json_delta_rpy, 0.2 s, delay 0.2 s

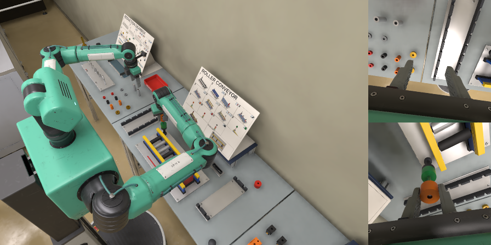R 523 196 156, 5 19 -98, -96 27 0, 32. L 519 460 229, 1 -1 -100, -1 -100 0, 60. Base. Camera 79 -618 1217, 37 52 -77, 80 -60 -1

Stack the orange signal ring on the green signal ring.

{"right": {"position": {"x": -0.4, "y": -0.2, "z": -10.3}, "grip": 0.20}, "left": {"position": {"x": 0.1, "y": 0.3, "z": -0.2}}}
